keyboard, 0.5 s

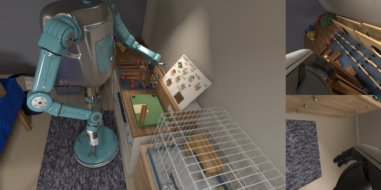R -215 892 498, -56 83 -3, 56 35 -75, 96, tips 15 -12 123, 21 106 124, 4 106 125. L 195 781 1274, 0 100 0, 25 0 -97, 44, tips 15 -17 125, 21 -76 125, 4 -76 125. Base. Camera 1774, 10 65 75, 99 -15 0

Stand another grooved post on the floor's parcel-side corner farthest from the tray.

L> f1 x22 thumb 0 -13 0 index 0 12 0 middle 0 12 0
